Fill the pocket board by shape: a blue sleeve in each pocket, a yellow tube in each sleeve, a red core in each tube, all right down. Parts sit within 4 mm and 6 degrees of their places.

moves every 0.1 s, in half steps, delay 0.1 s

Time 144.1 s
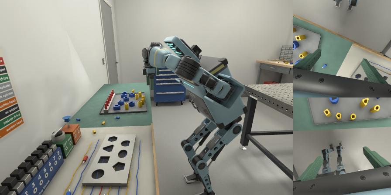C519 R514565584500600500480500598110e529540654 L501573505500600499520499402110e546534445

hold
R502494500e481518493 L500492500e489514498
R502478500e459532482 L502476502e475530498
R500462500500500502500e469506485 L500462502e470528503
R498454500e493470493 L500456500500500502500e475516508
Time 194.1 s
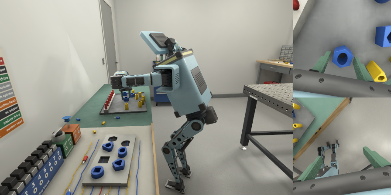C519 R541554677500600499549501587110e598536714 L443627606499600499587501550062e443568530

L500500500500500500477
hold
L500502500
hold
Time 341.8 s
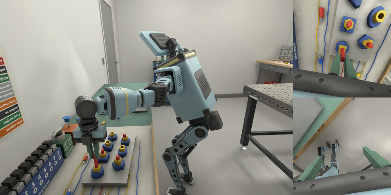C519 R541554654500600499549501587110e598536691 L443609380501600501600499498012e507559422

L500538500e502518498
L500534500
L500526500
L500518500
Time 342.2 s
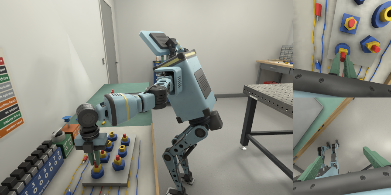C519 R541554654500600499549501587110e598536691 L443617380501600501600499498012e507562422

L500510500
hold
hold
hold
L500504500500500500511
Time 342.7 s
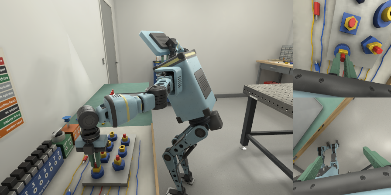C519 R541554655500600499549501587110e598536691 L443618380501600501600499498012e507562422

hold
hold
hold
L500488500
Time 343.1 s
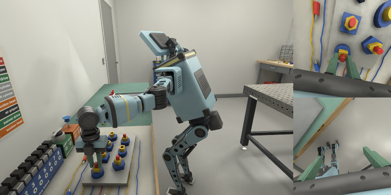C519 R541554654500600499549501587110e598536691 L443619380501600501600499498023e507562422

L500472500
L499462506500500500507
L497458517
L492468540500498500500
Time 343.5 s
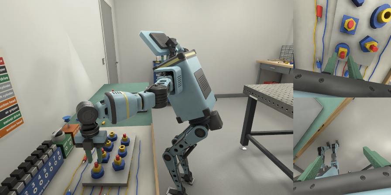C519 R541554654500600499549501587110e598536691 L443613381500600501600500498030e507561422

L487486573500496500500
L482498602500496500500e530502495
L479500623502494500500e520504497
L477500635502494500500e508504499
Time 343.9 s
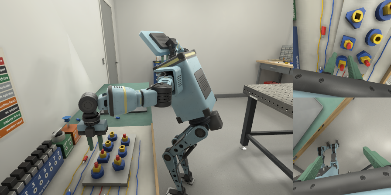C519 R541554654500600499549501587110e598536691 L440610398500600500600500500030e512559421

L475500640502494500500e494502501
L475502640502494500500e480502503
L475502640502492500500e466506505
L475500640502492500500
